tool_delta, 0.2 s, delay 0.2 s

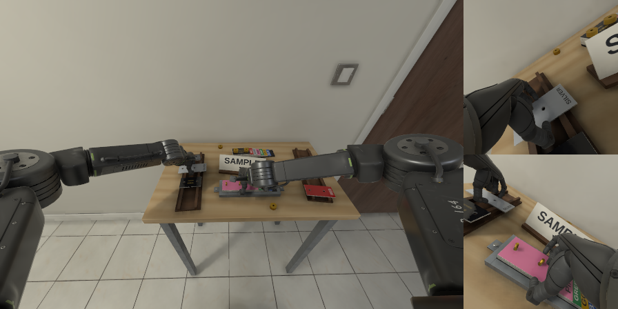R 31 480 389, -25 97 -1, -3 0 100, 32, tips 13 9 92, 13 70 93, 5 37 62, -8 34 55, -18 33 50. L -169 487 490, 15 99 1, 10 0 -100, 29, tips 13 -11 91, 13 -67 91, 6 -38 54, -9 -36 49, -17 -33 45. Base. Camera 505, 0 64 77, 100 0 0

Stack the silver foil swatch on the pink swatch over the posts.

R476498478500500500501t500500500i500500501m500500500r500500500l499500499 L513505467500500500485t500495499i501505499m500500500r500500499l501500500 B500500500
